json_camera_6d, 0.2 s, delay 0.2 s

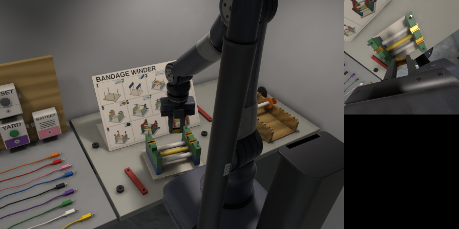R 14 50 1075, -3 80 60, 99 -5 12, 27. Base. Camera 851, 4 -81 -59
{"arm": {"position": [0.014, 0.050, 1.075], "rotation": [-0.131, -0.594, 0.794, 0.991, -0.052, 0.124], "gripper": 0.027}, "base": [0.000, 0.000, 0.000]}

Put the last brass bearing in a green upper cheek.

{"arm": {"position": [-0.056, 0.087, 1.075], "rotation": [-0.348, -0.567, 0.746, 0.936, -0.176, 0.303], "gripper": 0.000}, "base": [0.000, 0.000, 0.000]}
